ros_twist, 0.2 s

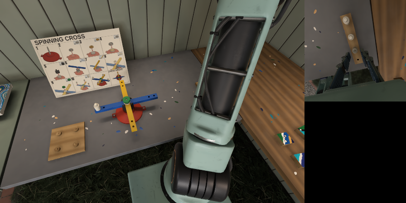R 358 -324 94, 0 0 -100, 1 -100 0, 40. Base. Camera -9 115 647, 57 -16 -81, -28 -96 0

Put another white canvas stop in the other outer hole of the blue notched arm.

twist: {linear: {x: -0.006, y: 0.007, z: -0.071}, angular: {x: 0.00, y: 0.00, z: 0.00}}
gripper: {position: 0.040}
cmd_vel: {linear: {x: 0.000, y: 0.000}, angular: {z: 0.00}}
